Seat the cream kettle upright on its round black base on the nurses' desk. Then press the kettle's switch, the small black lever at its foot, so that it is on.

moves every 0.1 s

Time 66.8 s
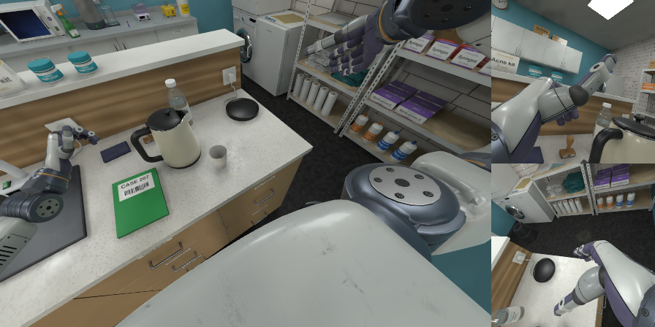C553 R545541356437558552576533556096t515488623i521606624m504606625r487607622l472604602e625538288 L391589342554526580553562443000t613453553i519465607m505463605r490465601l474439609e373588209 E466554

L496513496494505482500
L499514497496503481500
L502514498497501481500
L504514499498499481500
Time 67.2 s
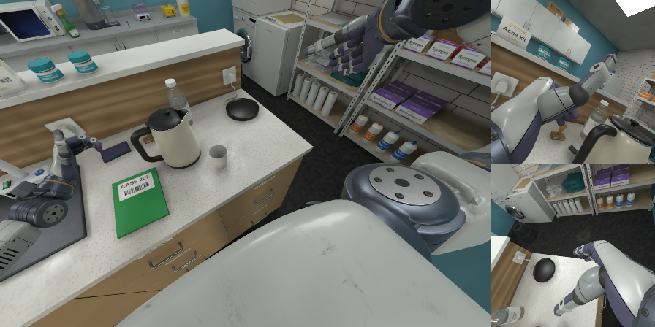C553 R545541356437558552576533556096t515488623i521606624m504606625r487607622l472604602e625538288 L390593340562517577564545438000t613453553i519465607m505463605r490465601l474439609e371585209 E466554

L504513499499497481500
L505514500500495481500
L506514500501493481500e517531498
L506514501501493482500e517529499
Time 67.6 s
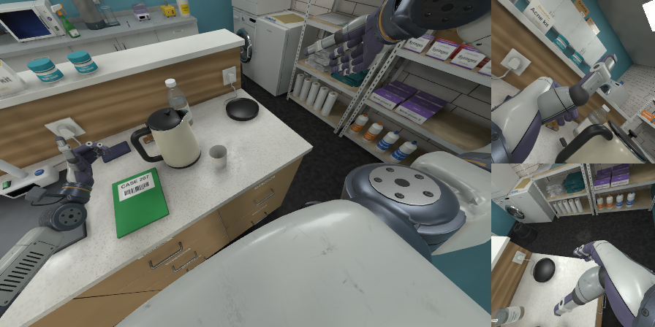C553 R545541356437558552576533556096t515488623i521606624m504606625r487607622l472604602e625538288 L392599340558498581579523444000t613453553i519465607m505463605r490465601l474439609e377596208 E466554

L506513501502492483500
L506511501502493485500
L505510501501494488500
L503507501501495492500
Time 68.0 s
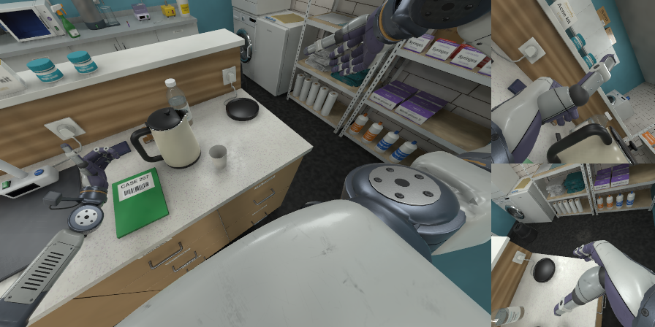C553 R545541356437558552576533556096t515488623i521606624m504606625r487607622l472604602e625538288 L394603341549486586587507452000t613453553i519465607m505463605r490465601l474439609e383605208 E466554

hold
hold
L500500502
L503501510
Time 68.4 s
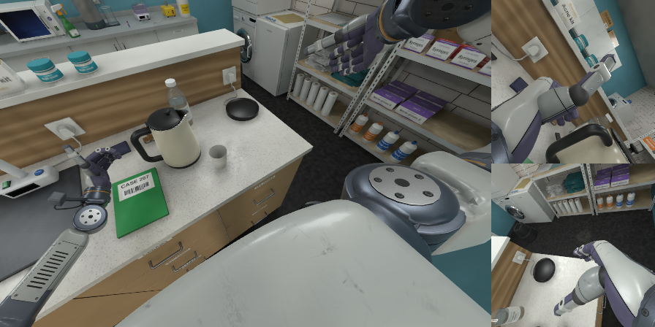C553 R545541356437558552576533556096t515488623i521606624m504606625r487607622l472604602e625538288 L394603342547485587588506453000t613453553i519465607m505463605r490465601l474439609e384606209 E466554

L506502520
L508503528
L509503531
L512502531500498499500
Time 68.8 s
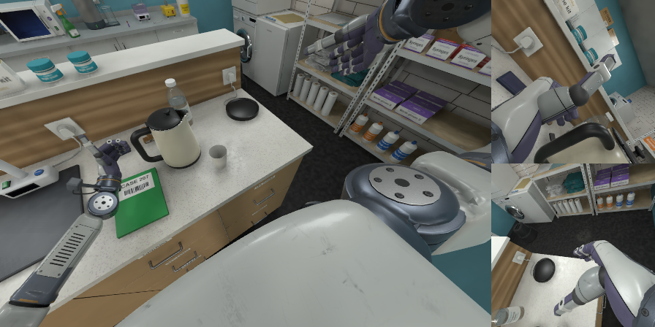C554 R545541356437558552576533556096t515488623i521606624m504606625r487607622l472604602e625538288 L398604353547484587588506453000t613453553i519465607m505463605r490465601l474439609e387609218 E466554

L516501528500496499500
L520500523499495500500e511504526
L523499517499495500500e510503521
L523499511500496500500
